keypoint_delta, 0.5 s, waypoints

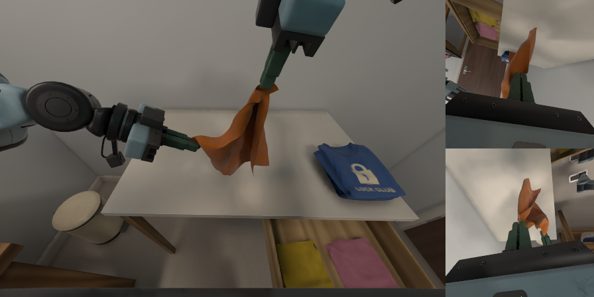R 78 101 265, -10 96 27, -11 26 -96, 2. L -69 237 241, 82 55 16, -18 -1 98, 2. Base. Head 0 46. Camera 1291, 0 72 70, 100 0 0

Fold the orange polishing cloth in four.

R510520500489501492489501483 L492443509459551485456552494 B500500500 E500500
